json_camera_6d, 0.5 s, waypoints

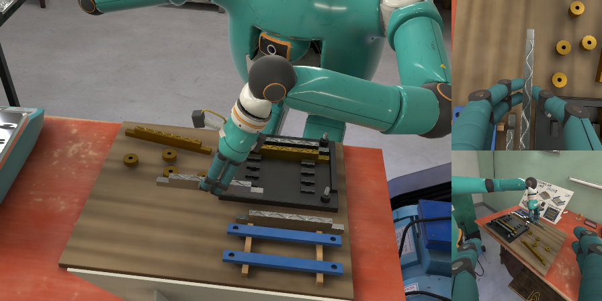R -140 -394 1123, 41 80 -45, -83 12 -55, 126, tips 0 -75 146, 12 74 147, -12 74 147. L -26 53 958, -40 68 61, 12 -62 77, 6, tips 0 12 145, 12 -11 146, -12 -10 147. Base. Camera 725, 3 -78 -63
{"right": {"position": [-0.140, -0.394, 1.123], "rotation": [0.389, -0.594, -0.704, -0.825, 0.116, -0.553], "gripper": 0.126, "thumb": [0.000, -0.075, 0.146], "index": [0.012, 0.074, 0.147], "middle": [-0.012, 0.074, 0.147]}, "left": {"position": [-0.026, 0.053, 0.958], "rotation": [-0.908, -0.383, -0.172, 0.116, -0.624, 0.773], "gripper": 0.006, "thumb": [0.000, 0.012, 0.145], "index": [0.012, -0.011, 0.146], "middle": [-0.012, -0.010, 0.147]}, "base": [0.000, 0.000, 0.000]}

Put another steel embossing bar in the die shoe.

{"right": {"position": [-0.140, -0.394, 1.123], "rotation": [0.389, -0.594, -0.704, -0.825, 0.115, -0.553], "gripper": 0.126, "thumb": [0.000, -0.075, 0.146], "index": [0.012, 0.074, 0.147], "middle": [-0.012, 0.074, 0.147]}, "left": {"position": [0.050, 0.002, 0.990], "rotation": [-0.908, -0.378, -0.182, 0.109, -0.631, 0.768], "gripper": 0.000, "thumb": [0.000, -0.012, 0.132], "index": [0.012, 0.008, 0.138], "middle": [-0.012, 0.010, 0.137]}, "base": [-0.001, 0.000, 0.000]}
